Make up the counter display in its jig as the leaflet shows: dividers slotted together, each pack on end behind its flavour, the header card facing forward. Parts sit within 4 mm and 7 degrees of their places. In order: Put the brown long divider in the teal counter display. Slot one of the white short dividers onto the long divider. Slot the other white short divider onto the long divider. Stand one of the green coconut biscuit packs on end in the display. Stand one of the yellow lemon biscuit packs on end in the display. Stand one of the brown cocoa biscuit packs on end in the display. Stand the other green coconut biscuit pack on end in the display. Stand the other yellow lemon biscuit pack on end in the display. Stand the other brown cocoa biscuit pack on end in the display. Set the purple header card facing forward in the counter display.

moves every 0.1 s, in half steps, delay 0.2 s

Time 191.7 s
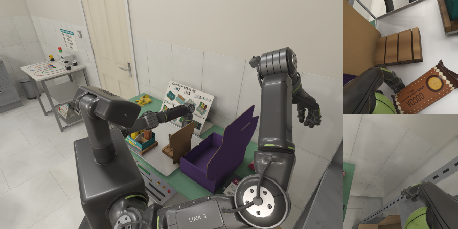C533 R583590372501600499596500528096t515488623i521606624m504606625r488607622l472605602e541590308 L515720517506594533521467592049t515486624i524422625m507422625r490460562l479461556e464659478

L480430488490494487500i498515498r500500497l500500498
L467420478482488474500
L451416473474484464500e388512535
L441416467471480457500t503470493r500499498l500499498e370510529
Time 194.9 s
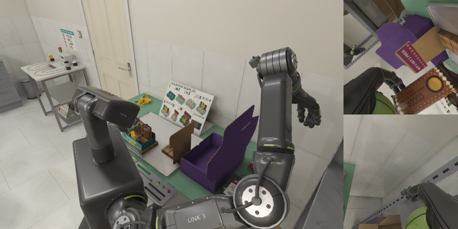C533 R582590372501600499596499528096t515488623i521606624m504606625r488607622l472605602e541590308 L442669492574500567433500574049t514486624i524422625m507422625r490457556l478458551e392705417

Lt503470493i499514498m499515496e444472481
Le434464481
Le436460484
Le440456486
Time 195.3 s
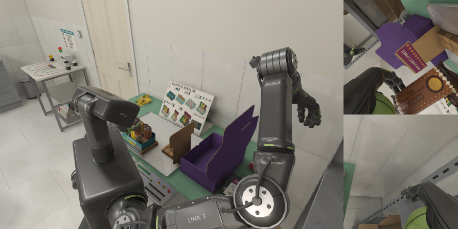C533 R582590372501600500596500528096t515488623i521606624m504606625r488607622l472605602e541590308 L442669492574500567433500574049t515486624i524422625m507422625r490457556l478458551e382700414

Le443454489
L500496497e444450491
L503496500e455458497
L505498506500496500500e475476504
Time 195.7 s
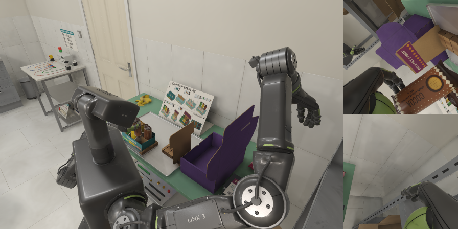C533 R582590372501600500596499528096t515488623i521606624m504606625r488607622l472605602e541590308 L442669492574500567433500574049t515486624i524422625m507422625r490457556l478458551e372692412

L508502514498494501500
L515506522497492502500
L516512523497494502500
L512520516
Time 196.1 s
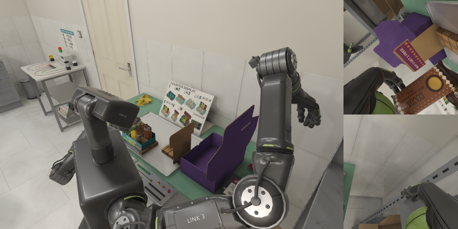C533 R582590372501600500596499528096t515488623i521606624m504606625r488607622l472605602e541591309 L443670495571502570430500571049t515486624i524422625m507422625r490457556l478458551e366686414

L507528505500498500500
L503534500
L500536497500496500500e510510484
L500536497500490500500e512508473
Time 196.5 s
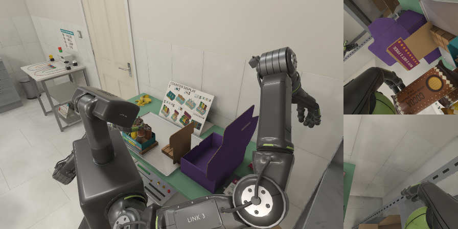C533 R582590372501600499596499528096t515488623i521606624m504606625r488607622l472605602e541591309 L445676498570502571429500570049t515486624i524422625m507422625r490457556l478458551e369689414

L502534496500478500500e517512456
L506526495500464500500e525514437
L509522493498456501500
L508522494500456500500
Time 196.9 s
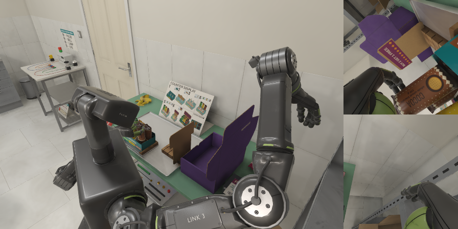C533 R582590372501600499596499528096t515488623i521606624m504606625r488607622l472605602e541591309 L445684498558502582418501558049t515486624i524422625m507422625r490457556l478458551e372692405

L506526495500464500500e529508446
L506530498500480500500e512500470
L503530500500492500500e500496487
L498524501e502500493
